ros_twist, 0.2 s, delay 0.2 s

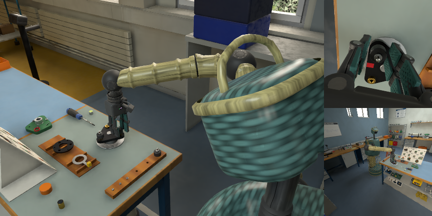R 775 -380 69, 0 0 -100, 18 98 0, 38. Base. Camera 6 331 805, 51 -68 -53, -81 -58 -3

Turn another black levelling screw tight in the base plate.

twist: {linear: {x: 0.001, y: -0.003, z: -0.003}, angular: {x: 0.00, y: 0.00, z: -0.06}}
gripper: {position: 0.000}
cmd_vel: {linear: {x: 0.000, y: 0.000}, angular: {z: 0.00}}
